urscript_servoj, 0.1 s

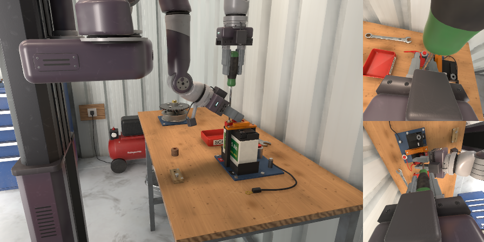R joints -27 20 28 97 1 35 115, 398 -15 302, -1 1 -100, -100 -2 1, 30. L joints -50 34 76 68 52 -57 -2, 422 -14 155, 84 1 -54, 1 -100 -1, 21. Torso joints 879. Base. Camera 63 -733 395, 23 92 -31, 97 -24 -1
servoj([-0.4729, 0.3568, 0.4950, 1.6869, 0.0182, 0.6101, 2.0129]) # right
rq_move(174) # right
servoj([-0.8743, 0.5966, 1.3277, 1.1908, 0.9016, -0.9893, -0.0341]) # left
rq_move(199) # left
set_torso([0.879])
set_base([0.000, 0.000, 0.0000])

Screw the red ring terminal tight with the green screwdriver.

servoj([-0.4730, 0.3604, 0.4917, 1.6775, 0.0145, 0.6295, 1.5165]) # right
rq_move(255) # right
servoj([-0.8748, 0.5975, 1.3280, 1.1901, 0.9014, -0.9897, -0.0335]) # left
set_base([0.000, 0.000, 0.0001])
